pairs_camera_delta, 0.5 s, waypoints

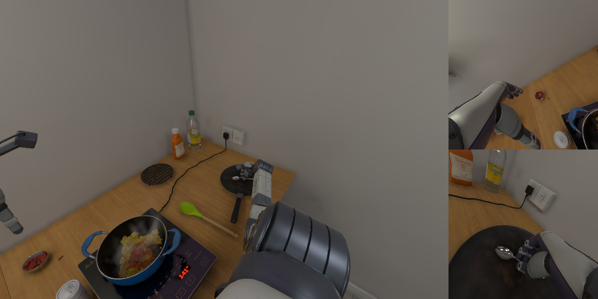R 109 153 1004, -22 72 66, -4 -68 73, 2, tips 15 39 125, 24 55 125, 6 55 126, -11 43 57, -22 41 52. L -469 144 386, 0 84 55, 89 25 -38, 96, tips 15 12 123, 21 -106 124, 4 -106 125, -13 -107 122, -28 -104 102. Base. Head -63 33. Camera 1498, 0 -84 -55

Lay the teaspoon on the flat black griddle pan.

R: position x=+0 y=-1 z=+0 rotation rx=-0.1 ry=+0.1 rz=+0.0 grip=+7 thumb thumb_x=+0 thumb_y=-5 thumb_z=+0 index index_x=+0 index_y=+5 index_z=+0 middle middle_x=+0 middle_y=+4 middle_z=+0 ring ring_x=+0 ring_y=+0 ring_z=+0 little little_x=+1 little_y=+0 little_z=+0 | base forward=+0 left=+0 turn_left=+0.0
